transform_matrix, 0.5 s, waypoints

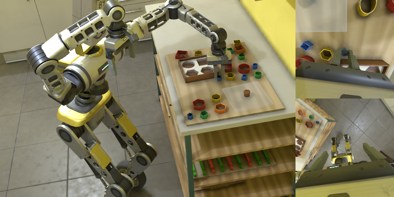R 315 -131 417, 0 0 -100, 0 -100 0, 110. L 459 384 53, 6 -11 -99, -87 -50 0, 22. Base. Camera 1130 -1105 1247, -47 63 -62, 85 52 -11
right matrix: 1.000 -0.002 -0.001 0.315 -0.002 -1.000 0.002 -0.131 -0.001 -0.002 -1.000 0.417; gripper: 0.110
left matrix: 0.496 -0.866 0.063 0.459 -0.860 -0.500 -0.106 0.384 0.123 -0.001 -0.992 0.053; gripper: 0.022
base: 0.000 0.000 0.000

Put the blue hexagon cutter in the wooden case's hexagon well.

left matrix: 0.397 -0.917 0.052 0.411 -0.910 -0.400 -0.111 0.382 0.123 -0.003 -0.992 0.087; gripper: 0.019
